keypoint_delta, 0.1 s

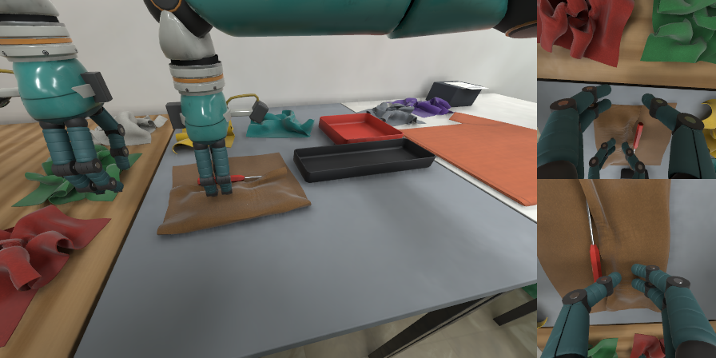R -83 206 257, 0 100 0, 19 0 -98, 13, tips 0 -16 146, 12 15 146, -12 14 147. L -235 170 237, 0 100 -1, -21 1 98, 42, tips 0 30 145, 12 -29 147, -12 -29 147. Base. Head -12 38. Camera 247, 0 61 79, 100 0 0

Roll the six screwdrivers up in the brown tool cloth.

R500506500499500504501500496t500500500i500501501m500500500 L500500500499500505501500496t500500500i500500500m500500500 B500500500
